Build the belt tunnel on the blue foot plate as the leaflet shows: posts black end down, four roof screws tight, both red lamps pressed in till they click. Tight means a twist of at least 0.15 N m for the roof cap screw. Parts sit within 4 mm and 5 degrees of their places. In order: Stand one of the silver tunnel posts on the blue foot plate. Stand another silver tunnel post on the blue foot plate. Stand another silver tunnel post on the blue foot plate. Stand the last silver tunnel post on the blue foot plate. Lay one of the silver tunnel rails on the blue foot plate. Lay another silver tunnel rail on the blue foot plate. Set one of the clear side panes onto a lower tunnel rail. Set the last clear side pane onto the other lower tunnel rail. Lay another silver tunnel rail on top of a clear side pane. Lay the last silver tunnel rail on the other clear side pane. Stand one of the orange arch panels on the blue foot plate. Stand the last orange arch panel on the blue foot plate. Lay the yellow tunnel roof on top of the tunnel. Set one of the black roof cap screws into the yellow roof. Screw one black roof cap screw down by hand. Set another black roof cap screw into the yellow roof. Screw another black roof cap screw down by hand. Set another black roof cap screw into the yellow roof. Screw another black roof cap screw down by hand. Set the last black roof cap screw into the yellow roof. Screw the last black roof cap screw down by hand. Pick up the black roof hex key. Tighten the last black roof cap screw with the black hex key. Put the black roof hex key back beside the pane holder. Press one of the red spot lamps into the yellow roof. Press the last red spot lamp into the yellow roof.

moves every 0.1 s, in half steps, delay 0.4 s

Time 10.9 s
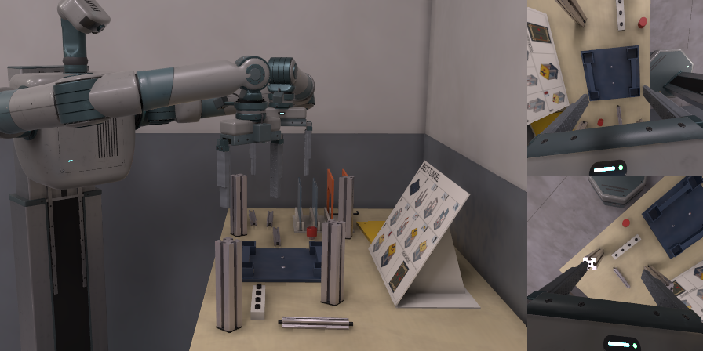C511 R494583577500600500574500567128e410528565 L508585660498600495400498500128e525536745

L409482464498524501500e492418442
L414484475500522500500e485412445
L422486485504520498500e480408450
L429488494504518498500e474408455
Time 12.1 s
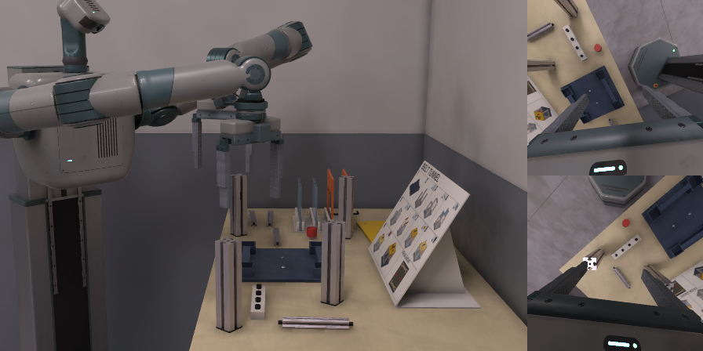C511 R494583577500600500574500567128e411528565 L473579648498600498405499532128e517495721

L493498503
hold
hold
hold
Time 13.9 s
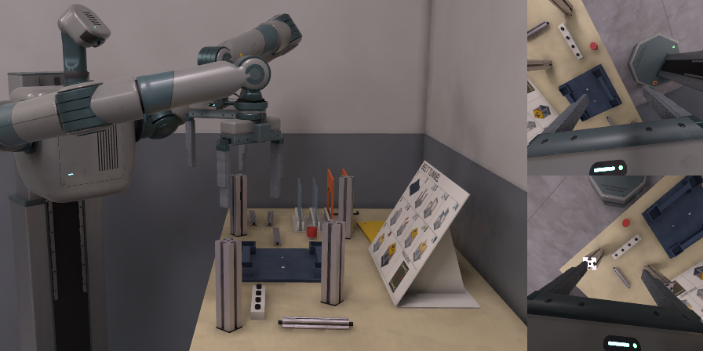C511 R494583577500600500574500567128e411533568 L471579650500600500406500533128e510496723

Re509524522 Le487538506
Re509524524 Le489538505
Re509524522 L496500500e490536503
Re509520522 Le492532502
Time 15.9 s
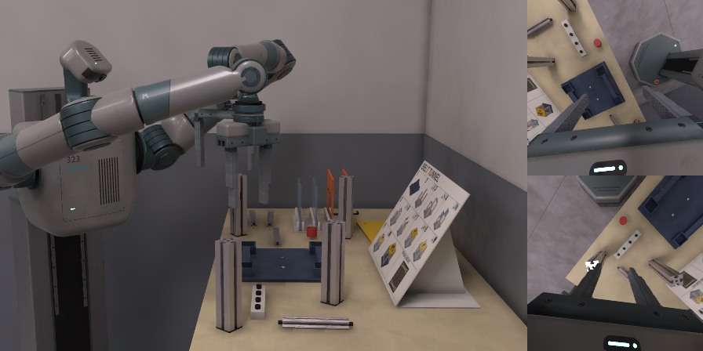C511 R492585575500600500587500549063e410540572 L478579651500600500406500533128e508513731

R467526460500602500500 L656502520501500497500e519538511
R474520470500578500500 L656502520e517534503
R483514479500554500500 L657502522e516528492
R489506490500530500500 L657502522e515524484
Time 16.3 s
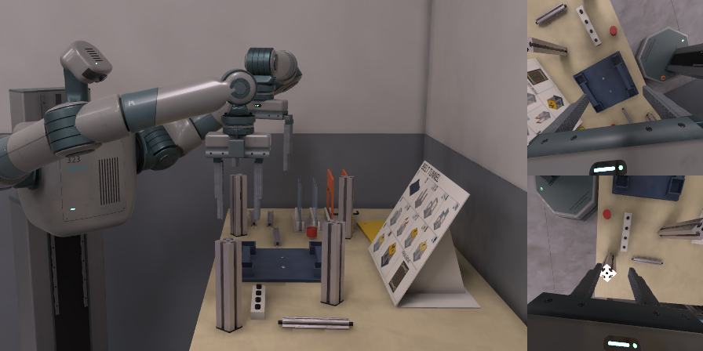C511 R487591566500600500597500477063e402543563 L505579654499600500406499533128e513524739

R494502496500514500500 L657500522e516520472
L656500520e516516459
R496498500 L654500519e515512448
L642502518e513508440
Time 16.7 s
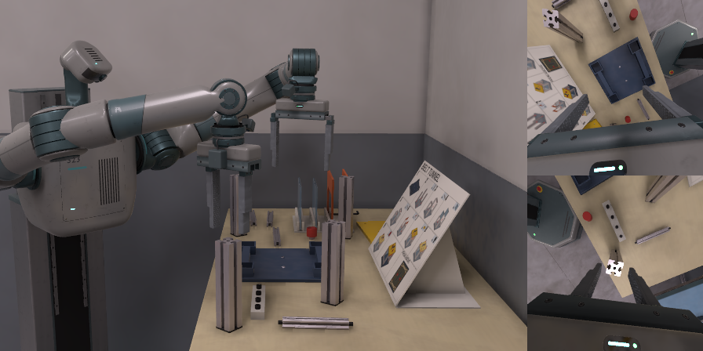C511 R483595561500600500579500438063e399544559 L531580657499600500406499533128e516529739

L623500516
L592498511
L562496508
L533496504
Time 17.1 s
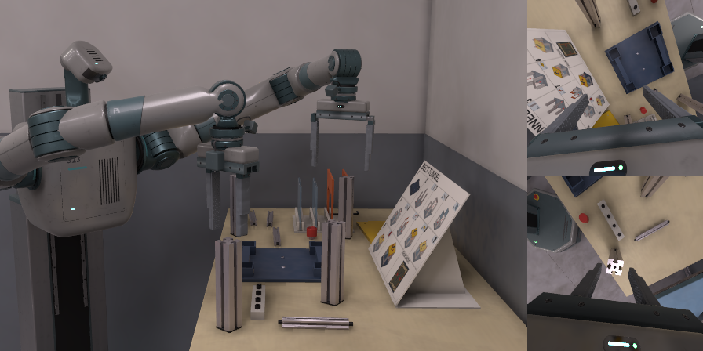C511 R483595561500600500576500435063e399544559 L557581660498600500406498533128e518532733

hold
L502496499501500497500
hold
hold
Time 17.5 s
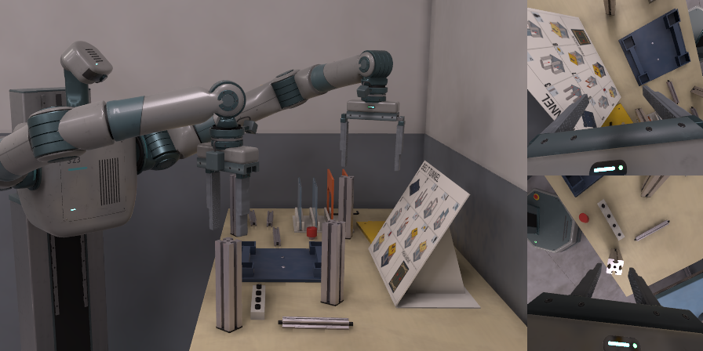C511 R483595561500600500576500435063e399544559 L572581663499600500406499533128e519533726

hold
hold
hold
R494496501
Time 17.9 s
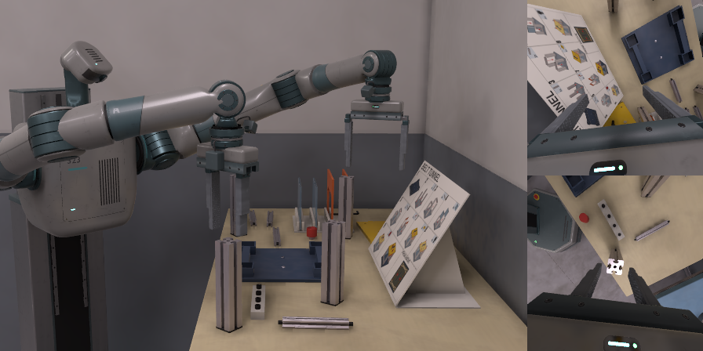C511 R483595561500600500576500435063e399544559 L573581663500600500406500533128e519533726

hold
hold
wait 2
R496506502
R496516502
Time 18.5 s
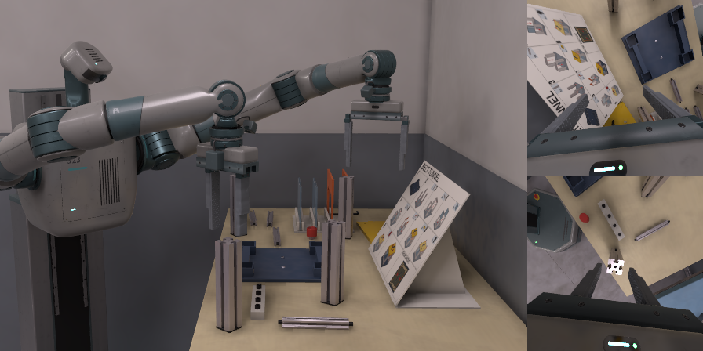C511 R482595561500600500576500435063e398544559 L573581662500600500406500533128e519533726

R498534501500502500500
R498550501
R498564501
R498566501
R497554499
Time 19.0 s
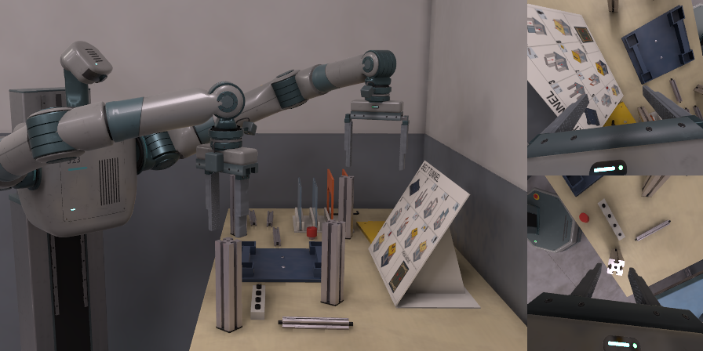C511 R482597561500600500576500435063e398545558 L573581663500600500406500533128e519533726

R496538500
R496518500
R496508502
hold
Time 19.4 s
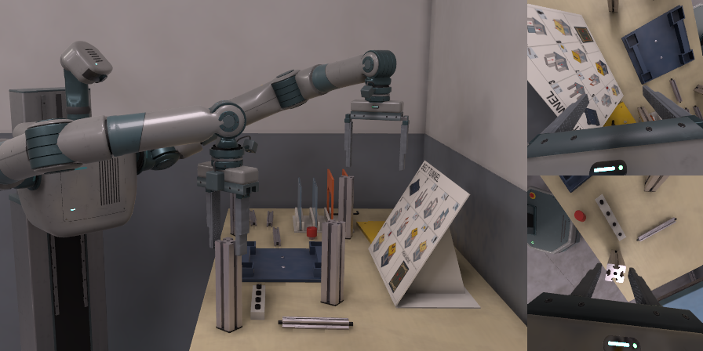C511 R483607561500600500576500435063e398551556 L573581662500600500406500533128e519533726

R498500501500502500460
R498498501500502500460
R496498500500500500460
R496498502500500500490
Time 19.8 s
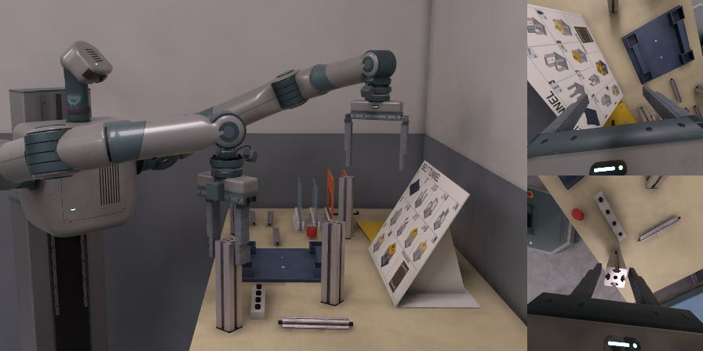C511 R483610561500600500576500435063e398552555 L573581663500600500406500533128e519533726

R496498502500500500490
R496498502500500500490
hold
hold
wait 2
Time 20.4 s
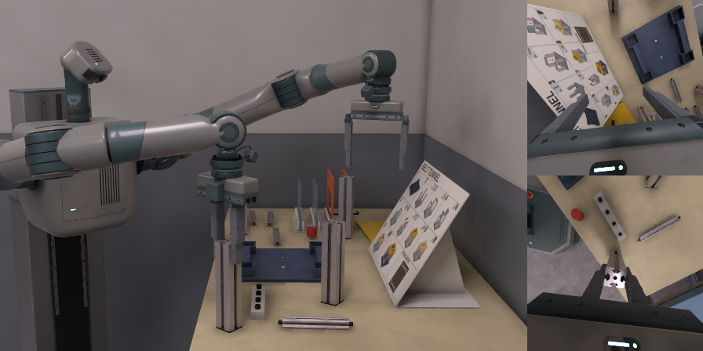C511 R483610561500600500575500434040e398552556 L573581662500600500406500533128e519533726

R496486500
R496472502
R498454514502496499500
R499440536501490497500 L496496502
R499434572501480497500
R502440606502470495500
R503450634504464494500e522472527
R502460648504460494500e526476532
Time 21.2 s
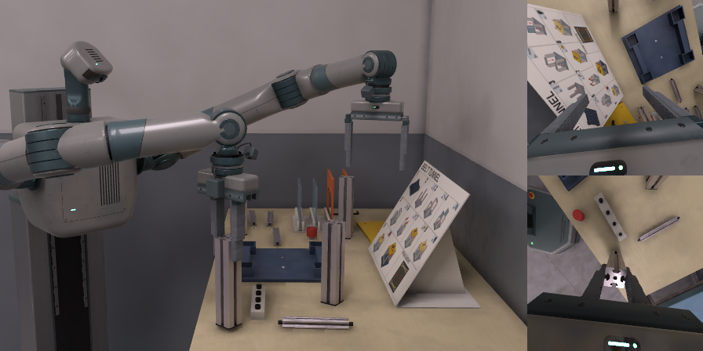C511 R483606562500600501576501435040e398550557 L573581662500600500406500533128e519533726

R502466652505458496500e534480539
R502472657505458496500e539486543
R504476656504458494500e543488548
R502478657503456492500e544490550
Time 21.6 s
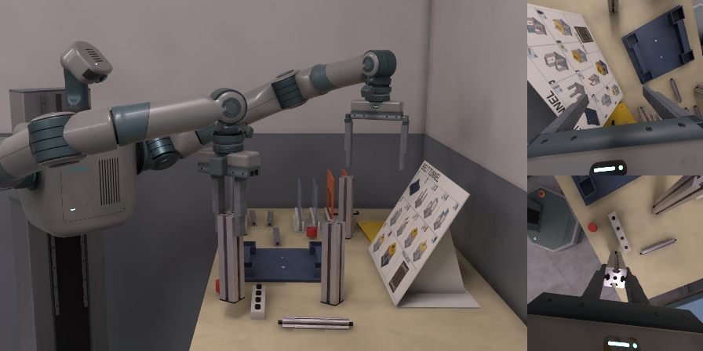C511 R484598579502600501586499449040e400544560 L574581663500600500406500533128e519532726

R501484655503456492500e546492553
R501490650503458492500
R502506628502464495500
R501520599502472495500
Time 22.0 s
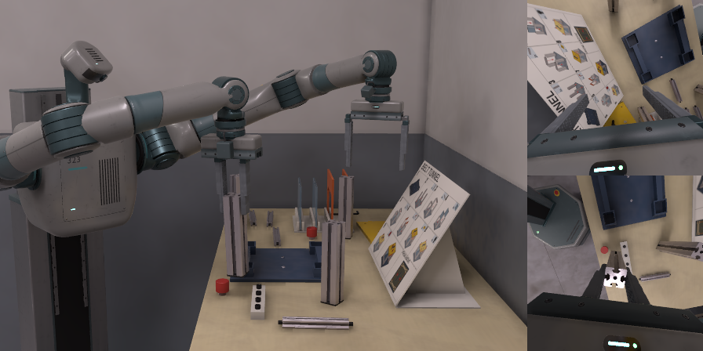C511 R485594605505600504596497471040e406542567 L574581663500600500406500533128e519533726

R500530560501484497500
R496530529
R496520511
hold
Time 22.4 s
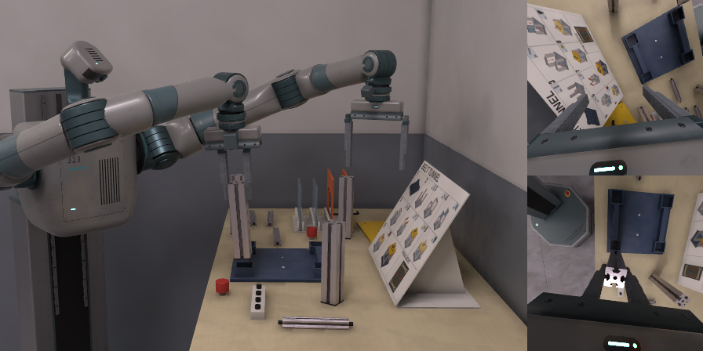C511 R486594629507600506600493493040e413542576 L573581663500600500406500533128e519532726

hold
hold
hold
hold
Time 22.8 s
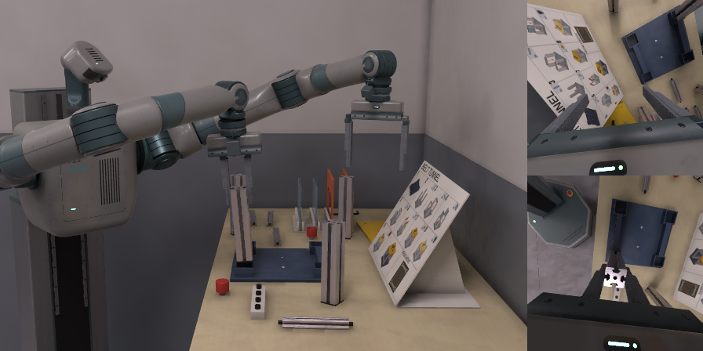C511 R486599634508599507600492498040e415544576 L574581662500600500406500533128e519532726

R497496499
R497502499
R497506499502498499500
R497506499
R496504500
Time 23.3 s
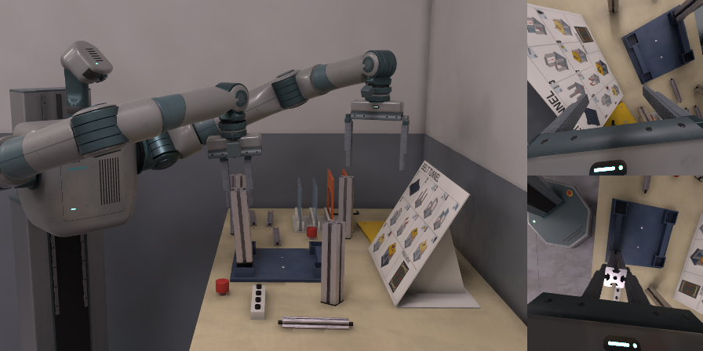C511 R486599634508599507600492498040e415544576 L574581663500600500406500533128e519532726

R496502500500500500500
R495500498
R491498495
R491498495
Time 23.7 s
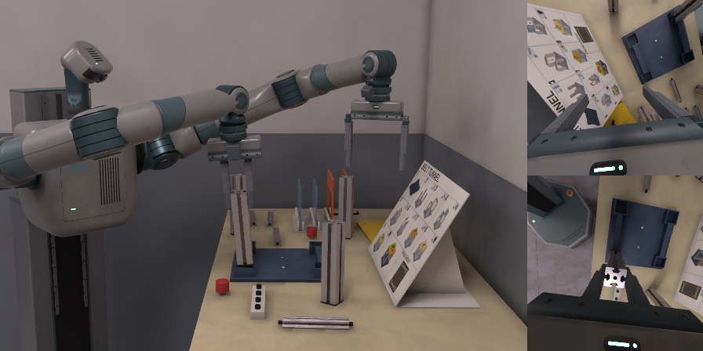C511 R486601634508599508600492499040e415546576 L574581662500600500406500533128e519532726

R491498495500500500500
R495500498498500501500
R499502503495500504500
R500504504494500505500
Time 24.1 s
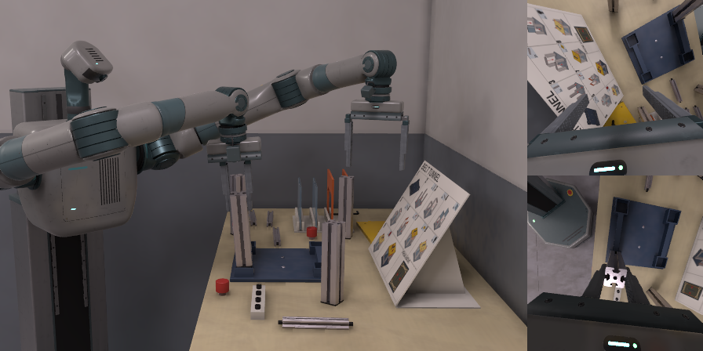C511 R485602633507599507600493499040e415546575 L574581663500600500406500533128e519532726

R503504505495500507500
R501504506494500505500
R501506506494500505500
R501506506494500505500
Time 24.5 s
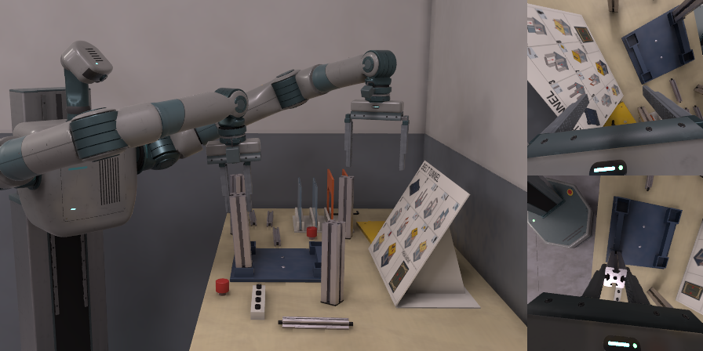C511 R486603634507600506600494499040e416546576 L574581663500600500406500533128e519532726

R503504505
R503506505496500506500
R503506505495500504500
R501508506495500504500
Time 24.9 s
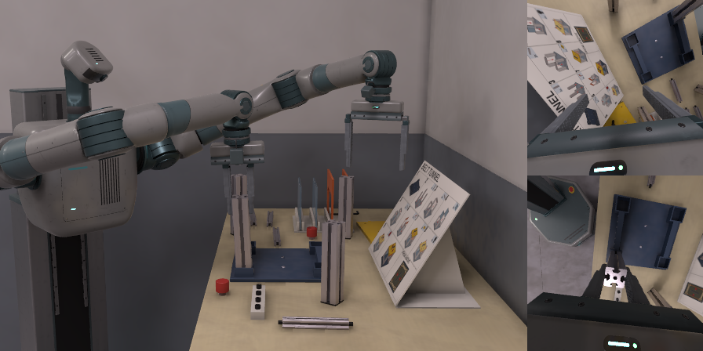C511 R487604635504600504600496499040e418546579 L573581662500600500406500533128e519532726

R500508504
R499506503
R499504503499500503500
hold
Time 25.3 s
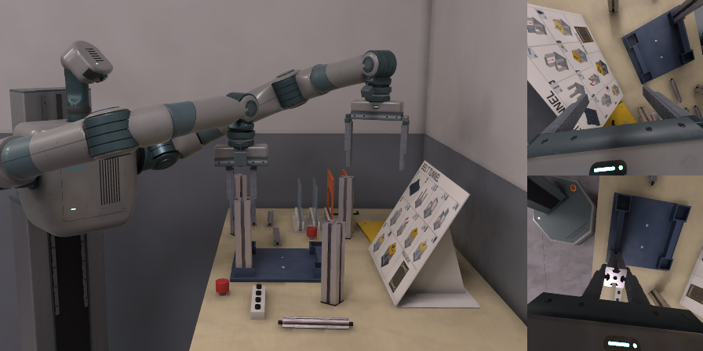C511 R488606636501600501600499499040e420547582 L574581662500600500406500533128e519532726

R496498502
R496498500500500500500
hold
R497494499
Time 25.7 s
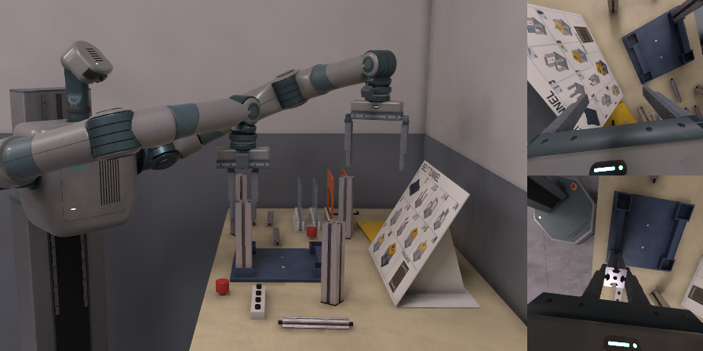C511 R488608636500600500600500499040e421547583 L573581662500600500406500533128e519532726

hold
hold
hold
hold
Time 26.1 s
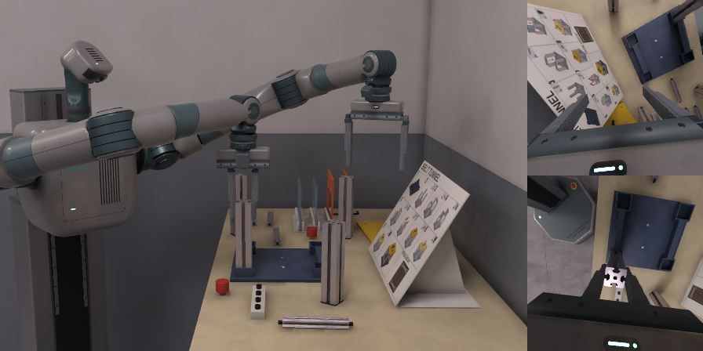C511 R488608636500600500600500499040e421547584 L573581663500600500406500533128e519532726

R496498502499500498524 L490498489500502500460
R496496502 L484500477500504500460
R496488500500500500500 L471504449500506500460
R497476499 L459506424500508500474
R497450499 L445510395500512500500e497494430
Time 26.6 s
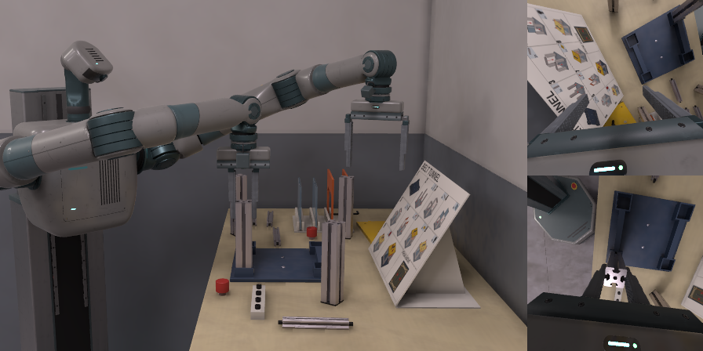C511 R488608636500600500600500499041e421547584 L573581662500600500406500533128e519532725

R495428498 L434510376500514500500e494490414
R485418492 L429512366500516500500e491492402
R471422481 L425514363500516500500e489496394
R443436456 L426516360497516499500e486500389
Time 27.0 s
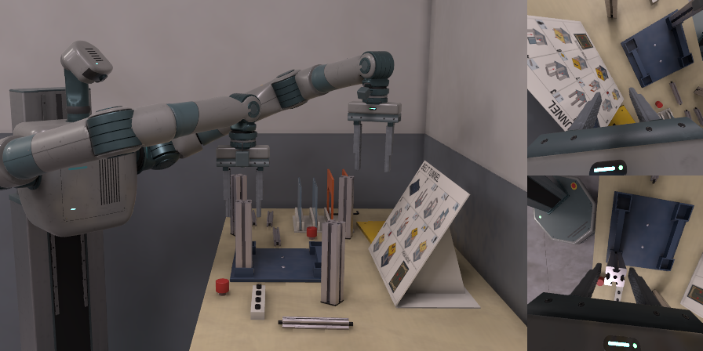C511 R488605636500600500600500499064e421545584 L569582654500600501407500536064e519532719

R416448436 L425518358498516501500e480504385
R394458418 L426522360497516499500e478510382
R382466408 L425526363500516500500e471516381
R376474404 L432530377499516498500e473520389
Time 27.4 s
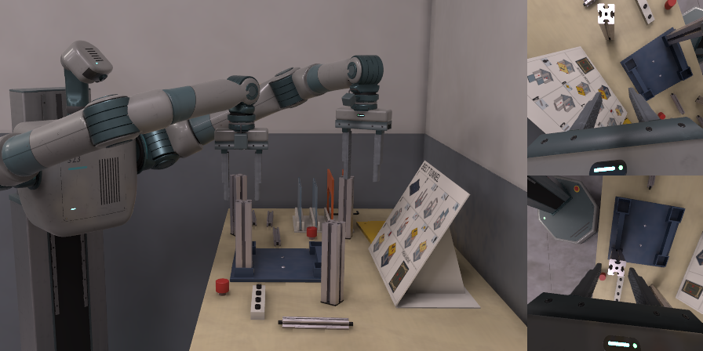C511 R486593634500600500600500499064e417538583 L558584632500600501410499545064e517530703

R375478402e382484403 L443534396497514499500e476522405
R373482403e373474412 L461532428
R374482405e367480418 L475528457
R374484405e367496422 L486518480498502501500
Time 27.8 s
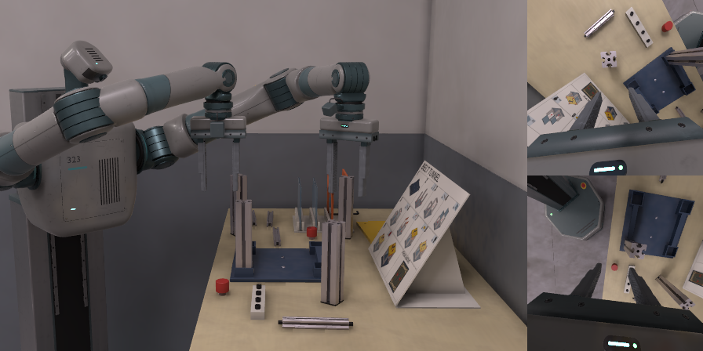C511 R469586621501600500600499499064e402535566 L546589609500600501415499553064e513531684

R377484406
R386486411
R401488423
R424490443e415506467
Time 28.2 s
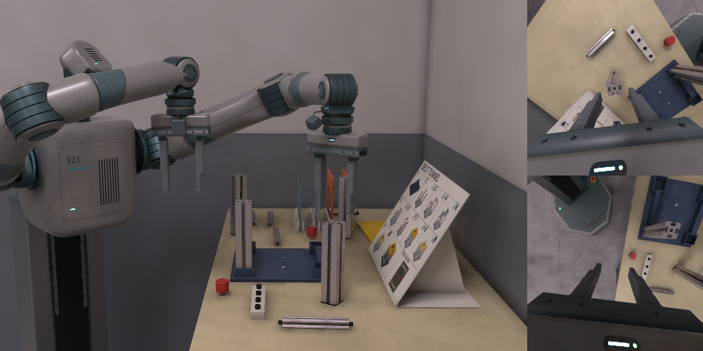C511 R449583605501600500600499499064e380532552 L541594597500600500418500557064e511534677

R449494463e439496483
R471496481
hold
R495498498
